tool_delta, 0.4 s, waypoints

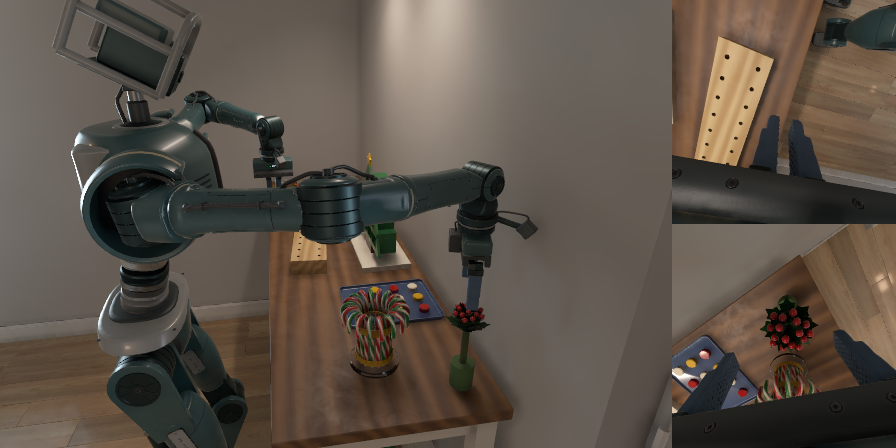R 241 444 706, 1 100 1, -20 1 -98, 102. L -192 443 1207, -2 100 0, -98 -2 -18, 12. Base. Camera 679, -1 40 92, 100 3 0

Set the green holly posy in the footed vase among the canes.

R501505516 L500500500500500500500 B500500500
